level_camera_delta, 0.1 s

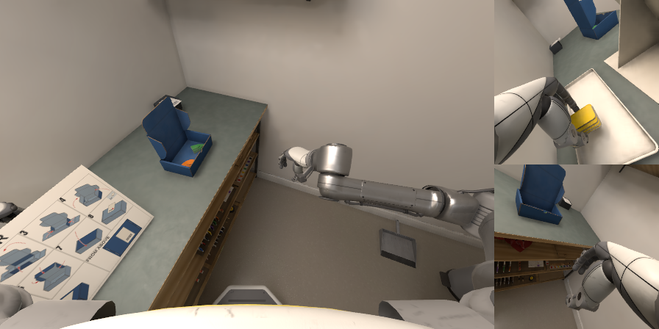R 157 550 417, -4 100 8, -43 -9 90, 51, tips 13 17 134, 25 84 135, 7 85 135, -11 43 71. L -767 622 236, 0 100 1, -32 1 -95, 31, tips 12 -13 134, 16 -72 136, 7 -47 70, -11 -45 62. Base. Head 0 50. Camera 701, 0 77 64, 100 0 0

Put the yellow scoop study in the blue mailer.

R500500501500500500501t499500500i500500500m500500500r500500500 L522481548500495499485t501489500i501510498m500500499r500500500 B500500500
